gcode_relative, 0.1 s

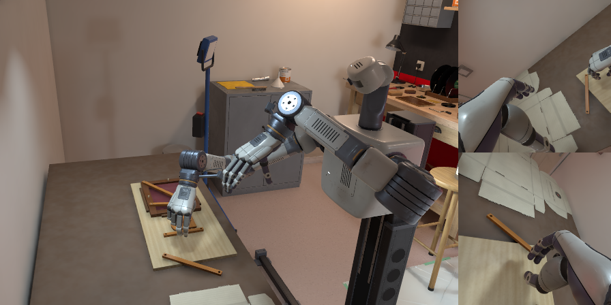R 630 -78 934, 5 -4 -100, 50 86 0, 20, tips 16 29 124, 24 64 125, 7 65 126, -10 41 66, -22 39 59. L 519 141 1193, 0 0 -100, -100 0 0, 96, tips 15 12 123, 21 -106 124, 4 -106 125, -13 -107 122, -28 -104 102. Base. Camera 893 979 1651, -33 -86 -38, -94 34 4

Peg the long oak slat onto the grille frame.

T1 G91 G1 X-1.2 Y22.6 Z-1.7 A-0.1 B-0.3 C-1.6 S21.0
